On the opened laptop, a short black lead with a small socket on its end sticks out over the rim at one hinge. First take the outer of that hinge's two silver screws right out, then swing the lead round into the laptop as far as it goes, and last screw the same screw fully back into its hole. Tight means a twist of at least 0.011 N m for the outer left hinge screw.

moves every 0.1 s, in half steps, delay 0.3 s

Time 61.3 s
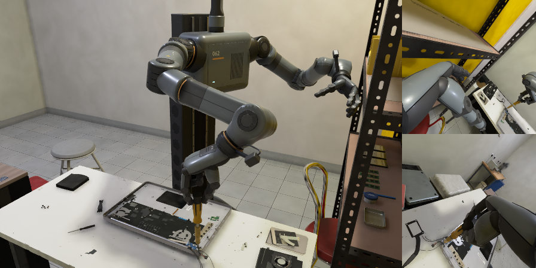C522 R496599401494600505401494512006t516530623i525561626m506545563r486543556e475543471 L613570500423538449441487580096t517513622i529394624m506393625r482393621e624580630

hold
hold
R498500501
R497502503498500501500
R497502503496500501500
R497502503496500501500
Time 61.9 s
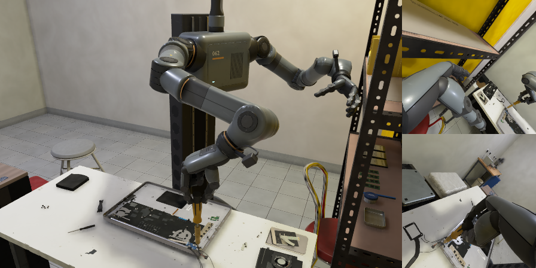C522 R496598401494600505401493516007t516530623i525561626m506545563r486543556e476543471 L613570500423538449441487580096t517513622i529394624m506393625r482393621e624580630

R496502501
R496500501498500501500
R498500501
hold
hold
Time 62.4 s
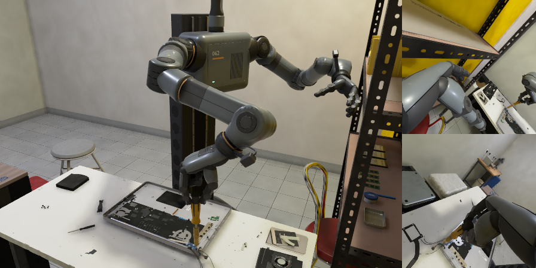C522 R495599401493600503402493516007t516530623i525561626m506545563r486543556e474543471 L613570500423538449441487580096t517513622i529394624m506393625r482393621e624580630

hold
hold
R499500503
hold
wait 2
R499500503
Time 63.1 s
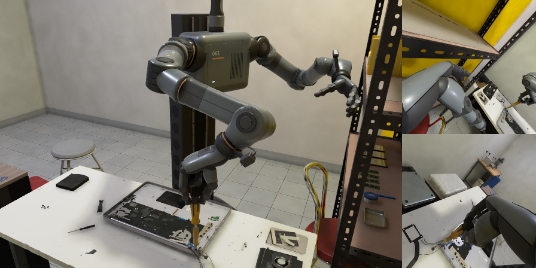C522 R495599402493600502402493516007t516530623i525561626m506545563r486543556e473543471 L613570500423538449441487580096t517513622i529394624m506393625r482393621e624580630

hold
R500500500
hold
hold
hold
hold
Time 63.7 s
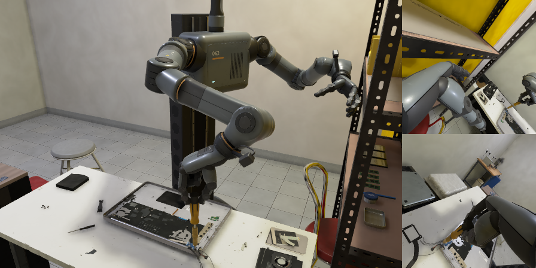C522 R494599402493600502402493516007t516530623i525561626m506545563r486543556e473543471 L613570500423538449441487580096t517513622i529394624m506393625r482393621e624580630

R500502500
R500504500
R500504500
R498504501
hold
R500504500
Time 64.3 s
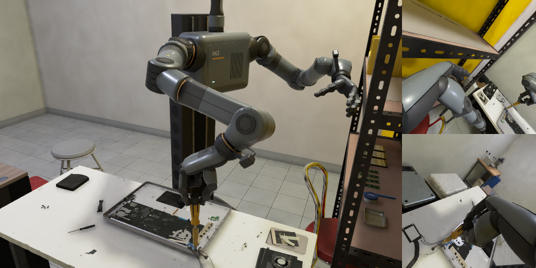C522 R494600402493600502402493516007t516530623i525561626m506545563r486543556e473543471 L613570500423538449441487580096t517513622i529394624m506393625r482393621e624580630

hold
hold
hold
R498504501500488500500
R498504501500476500500
R498504501502466499500
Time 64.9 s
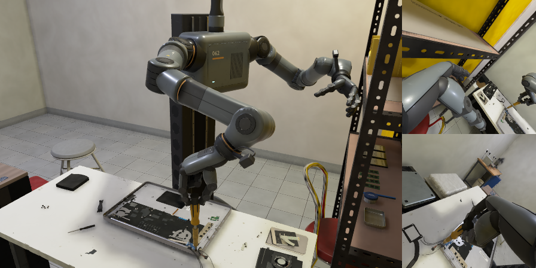C522 R494600402493600502402493516006t516530623i525561626m506545563r486543556e473544471 L613570500423538449441487580096t517513622i529394624m506393625r482393621e624580630

R497504499502458499500
R497504499500454500500
R497504499500454500500e455478510
R496504499502452499500
R497504499502450499500
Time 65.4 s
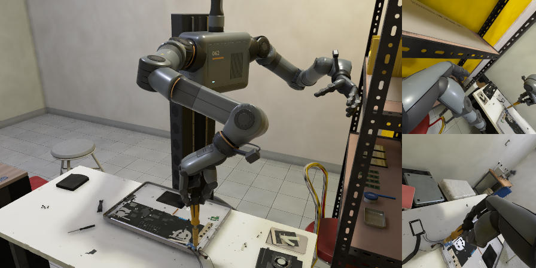C522 R494600401492600500401493492006t516530623i525561626m506545563r486543556e465542472 L613570500423538449441487580096t517513622i529394624m506393625r482393621e624580630

R497504499500450500500
R499504498500448500500
R499504498502446499500
R497504497502444499500
R497504497499442498500
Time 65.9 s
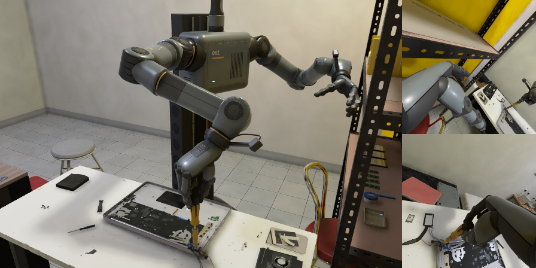C522 R493600401493600497414492449006t516530623i525561626m506545563r486543556e453537476 L613570500423538449441487580096t517513622i529394624m506393625r482393621e624580630

R499504498499438498500
R499504498502436499500
R499504498502436499500
R499506498501436497500
R499506498499438498500
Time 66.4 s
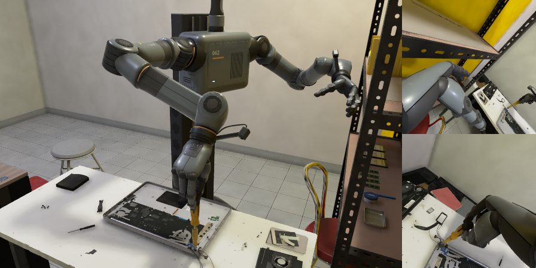C522 R493600399495600493453492412006t516530623i525561626m506545563r486543556e440532483 L613570500423538449441487580096t517513622i529394624m506393625r482393621e624580630

R499504498499444498500t504516496i498481492
R501504496502450499500
R501504496502458499500
R501502496499464498500
R501502497499466498500
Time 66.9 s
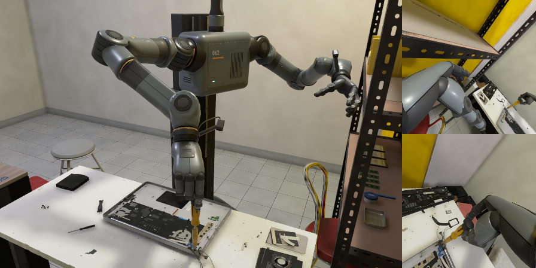C522 R493600399500600492508492401006t516530623i525561626m506545563r486543556e432526490 L613570500423538449441487580096t517513622i529394624m506393625r482393621e624580630

R499502498500468500500
R501502497500472500500
R501502497499472498500
R500502500500472500500
R499502498500474500500
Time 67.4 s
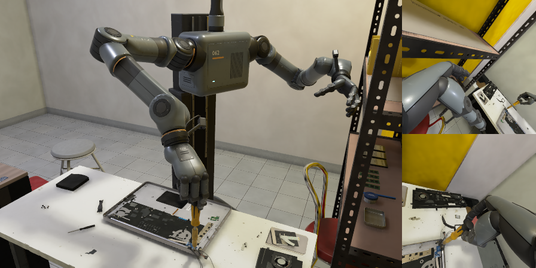C522 R494600398502600493543493410007t516529623i525560625m506545563r486543556e431525491 L613570500423538449441487580096t517513622i529394624m506393625r482393621e624580630

R501502497500476500500
R502502499500476500500
R500502500500478500500
R500502500500480500500
R500502500500480500500
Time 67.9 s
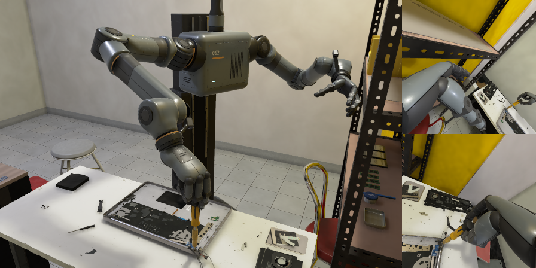C522 R494600398504600494564493423007t516529623i525560625m506545563r486543556e432525490 L613570500423538449441487580096t517513622i529394624m506393625r482393621e624580630

R502502499500480500500e510502492
R502502499500480500500
R502502499500480500500
R500502500500480500500
R500500500500480500500
